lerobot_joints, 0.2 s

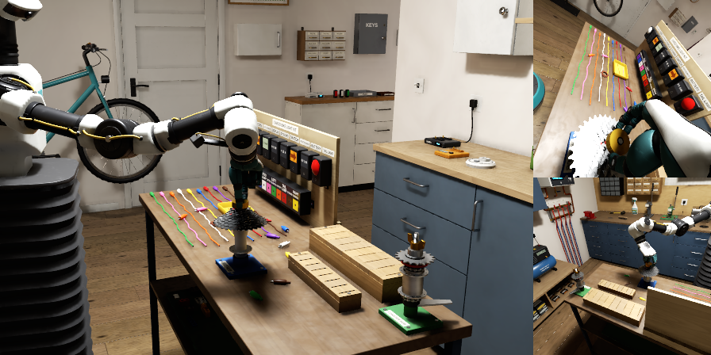R joints 70 29 39 51 -110 -84, 575 -415 180, 1 0 -100, 27 96 1, 36, tips 15 22 124, 24 72 125, 6 72 125, -10 43 56, -22 42 51. Torso joints 378. Base. Camera 329 -1698 581, 23 94 -25, 97 -24 1
{"j1.pos": 70.3, "j2.pos": 29.3, "j3.pos": 39.3, "j4.pos": 50.6, "j5.pos": -110.4, "j6.pos": -83.7, "grip.pos": 37, "thumb_x.pos": 14.6, "thumb_y.pos": 21.7, "thumb_z.pos": 123.8, "index_x.pos": 23.6, "index_y.pos": 72.0, "index_z.pos": 124.9, "middle_x.pos": 6.2, "middle_y.pos": 72.5, "middle_z.pos": 124.6, "ring_x.pos": -9.9, "ring_y.pos": 42.9, "ring_z.pos": 55.6, "little_x.pos": -21.8, "little_y.pos": 41.6, "little_z.pos": 51.0, "t1.pos": 378.5, "forward.pos": 0.0, "left.pos": 0.0, "turn_left.pos": 0.0}

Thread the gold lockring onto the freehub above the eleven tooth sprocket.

{"j1.pos": 66.2, "j2.pos": 30.4, "j3.pos": 46.2, "j4.pos": 53.4, "j5.pos": -109.4, "j6.pos": -77.0, "grip.pos": 21, "thumb_x.pos": 15.6, "thumb_y.pos": 34.7, "thumb_z.pos": 121.8, "index_x.pos": 22.5, "index_y.pos": 65.0, "index_z.pos": 123.9, "middle_x.pos": 6.2, "middle_y.pos": 66.5, "middle_z.pos": 123.6, "ring_x.pos": -9.9, "ring_y.pos": 42.8, "ring_z.pos": 56.6, "little_x.pos": -21.3, "little_y.pos": 41.2, "little_z.pos": 51.4, "t1.pos": 378.4, "forward.pos": -0.1, "left.pos": -0.2, "turn_left.pos": 0.0}
